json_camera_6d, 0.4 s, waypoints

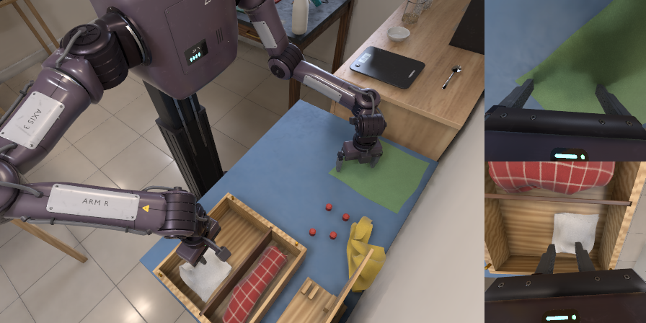R -93 244 782, 10 58 80, -54 71 -45, 33. L 397 16 1029, 11 58 80, 99 -12 -4, 108. Base. Camera 901, -10 -59 -80
{"right": {"position": [-0.093, 0.244, 0.782], "rotation": [0.838, 0.385, -0.387, -0.536, 0.714, -0.451], "gripper": 0.033}, "left": {"position": [0.397, 0.016, 1.029], "rotation": [-0.074, -0.802, 0.593, 0.992, -0.123, -0.042], "gripper": 0.108}, "base": [0.000, 0.000, 0.000]}

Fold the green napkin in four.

{"right": {"position": [-0.088, 0.240, 0.781], "rotation": [0.856, 0.361, -0.370, -0.507, 0.727, -0.463], "gripper": 0.036}, "left": {"position": [0.397, 0.020, 1.033], "rotation": [-0.076, -0.800, 0.595, 0.991, -0.125, -0.041], "gripper": 0.108}, "base": [0.000, 0.000, 0.000]}
